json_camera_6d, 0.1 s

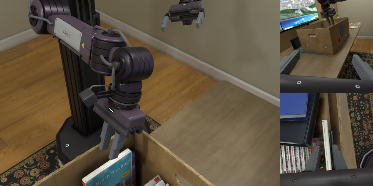R -68 124 738, -25 87 43, -67 -48 58, 24. L 138 -228 1129, -28 67 -69, -92 3 40, 110. Camera 828, 0 -77 -64
{"right": {"position": [-0.068, 0.124, 0.738], "rotation": [-0.702, 0.137, -0.699, -0.665, -0.475, 0.575], "gripper": 0.024}, "left": {"position": [0.138, -0.228, 1.129], "rotation": [-0.283, -0.745, -0.603, -0.917, 0.026, 0.398], "gripper": 0.110}}

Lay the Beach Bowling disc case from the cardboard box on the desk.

{"right": {"position": [-0.069, 0.148, 0.758], "rotation": [-0.701, 0.137, -0.700, -0.667, -0.473, 0.576], "gripper": 0.024}, "left": {"position": [0.138, -0.228, 1.129], "rotation": [-0.284, -0.746, -0.602, -0.917, 0.027, 0.398], "gripper": 0.110}}
